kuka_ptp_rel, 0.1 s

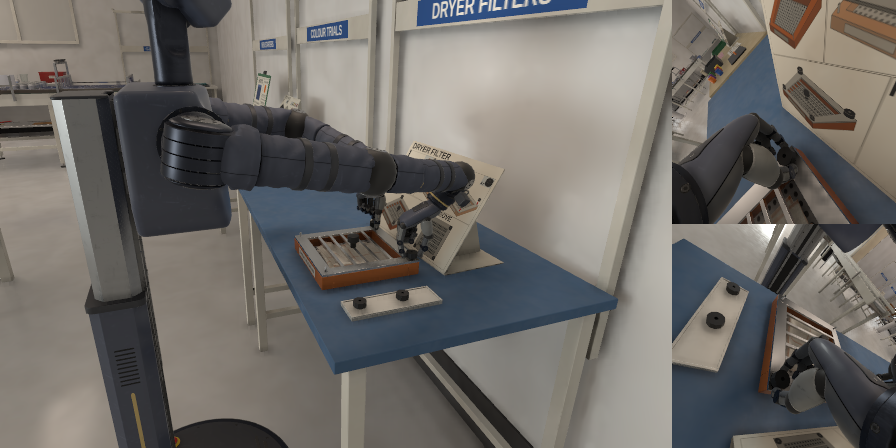R joints 78 -3 -92 22 113 -106 -135, 571 -59 918, 0 0 -100, -95 32 0, 13, tips 15 27 124, 15 67 126, 6 43 74, -10 41 66, -21 39 60. L joints 82 22 -101 84 60 -104 139, 574 170 918, 0 0 -100, -25 -97 0, 14, tips 15 -26 125, 15 -67 126, 6 -43 74, -10 -40 66, -22 -39 59. Torso joints 741. Base. Camera 35 -962 1388, 32 88 -36, 94 -34 0

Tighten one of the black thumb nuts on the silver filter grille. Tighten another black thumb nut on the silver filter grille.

R: PTP_REL {A1 0.43, A2 3.03, A3 -2.25, A4 4.85, A5 4.41, A6 3.71, A7 5.77}
R: GRIP(0.0)
R: SET_thumb({thumb_x 2.9, thumb_y 14.6, thumb_z -9.1})
R: SET_index({index_x 3.0, index_y -12.7, index_z -9.9})
R: SET_middle({middle_x 0.0, middle_y 0.0, middle_z -1.0})
L: PTP_REL {A1 0.44, A2 1.23, A3 -1.03, A4 2.52, A5 -1.71, A6 2.12, A7 -2.86}
L: GRIP(0.0)
L: SET_thumb({thumb_x 2.1, thumb_y -7.6, thumb_z -5.1})
L: SET_index({index_x 2.1, index_y 6.1, index_z -5.0})
SET_torso({t1 1.7})
